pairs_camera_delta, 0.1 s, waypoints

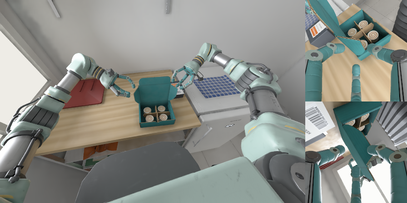R 145 -100 588, -66 74 11, -21 -4 -98, 50, tips 0 -33 146, 28 17 147, -29 17 147. L -125 -54 546, 80 50 34, -10 66 -74, 50, tips 0 33 147, 28 -17 147, -29 -17 147. Base. Head -15 48. Camera 1398, 0 -66 -75

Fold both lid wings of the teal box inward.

R: position x=-1 y=+7 z=+11 rotation rx=-12.5 ry=+1.6 rz=+2.3 grip=+1 thumb thumb_x=+0 thumb_y=+1 thumb_z=+0 index index_x=-1 index_y=+0 index_z=+0 middle middle_x=+0 middle_y=+0 middle_z=+0 | L: position x=+1 y=+7 z=+12 rotation rx=-10.7 ry=+2.5 rz=-5.7 grip=+1 thumb thumb_x=+0 thumb_y=-1 thumb_z=+0 index index_x=+0 index_y=+0 index_z=+0 middle middle_x=+0 middle_y=+0 middle_z=+0 | base forward=+0 left=+0 turn_left=+0.0 | head pan=+0.2 tilt=+0.0
